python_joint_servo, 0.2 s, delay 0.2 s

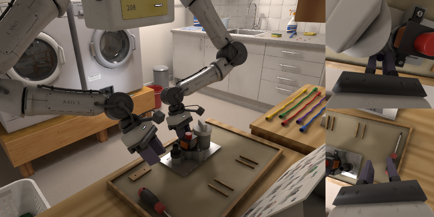R joints 11 57 -62 123 5 -49 -128, 348 -223 163, 55 25 -80, 42 -91 1, 34. L joints 36 19 -112 105 7 -84 -66, 238 31 56, 37 3 -93, 8 -100 0, 18. Torso joints 749. Base. Camera 761 -579 570, -65 62 -43, 70 71 -4
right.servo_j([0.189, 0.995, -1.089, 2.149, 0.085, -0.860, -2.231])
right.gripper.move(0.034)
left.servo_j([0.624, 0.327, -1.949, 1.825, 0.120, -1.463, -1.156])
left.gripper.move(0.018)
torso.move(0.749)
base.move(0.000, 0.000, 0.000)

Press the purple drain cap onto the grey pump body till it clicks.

left.servo_j([0.624, 0.327, -1.949, 1.826, 0.121, -1.462, -1.155])
left.gripper.move(0.033)
